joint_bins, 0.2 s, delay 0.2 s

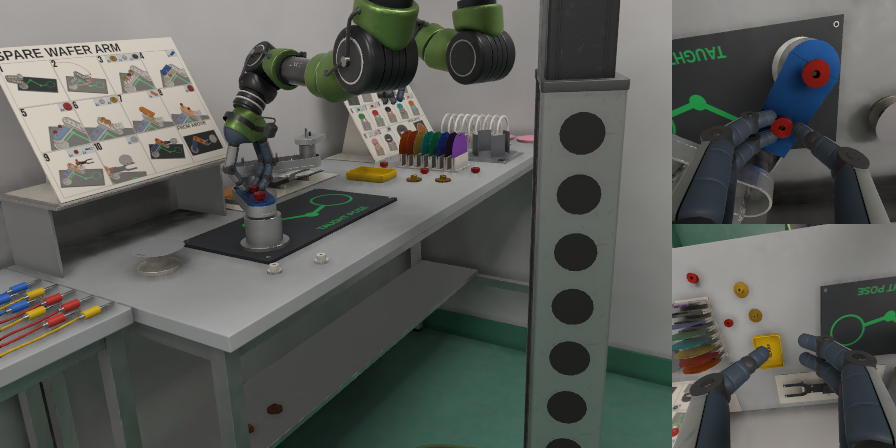R joints 41 -14 131 -38 -100 -121, 258 -462 229, 0 0 -100, 37 93 0, 32, tips 0 -25 145, 12 24 147, -12 24 147. L joints -41 15 78 -40 -98 -85, 480 -38 111, 0 0 -100, 53 85 0, 14, tips 0 16 144, 12 -17 147, -12 -14 146. Torso joints 816. Base. Camera -12 1098 403, 26 -92 -30, -97 -25 -6

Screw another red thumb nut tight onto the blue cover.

128 128 128 128 128 128 63 128 128 128 128 128 128 128 128 128 129 121 137 133 150 99 0 128 128 128 128 128 128 128 128 128 128 128 128 128
